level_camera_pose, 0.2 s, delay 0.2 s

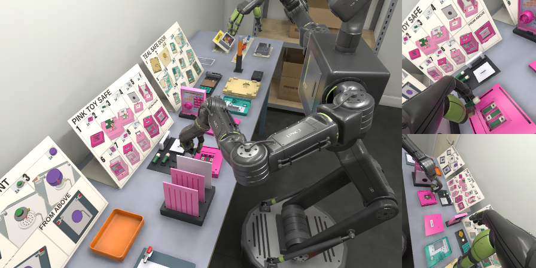R 177 497 1234, -1 100 -1, -94 -1 -33, 96, tips 15 -12 123, 21 106 124, 4 106 125, -13 107 122, -28 104 102. L -30 804 875, 14 99 -6, 95 -15 -28, 10, tips 15 -33 124, 23 -58 126, 7 -58 125, -10 -42 58, -22 -41 53. Base. Camera 880, 0 64 77, 100 1 0
R544624559499600499406499467096t500500500i500500500m500500500r500500500l500500500 L493701469514599494595485472010t500500500i500500500m500500500r500500500l500500500 B500500500

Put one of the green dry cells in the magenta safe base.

L507708470534593489591465477000t501493498i499504499m500503499l501500501
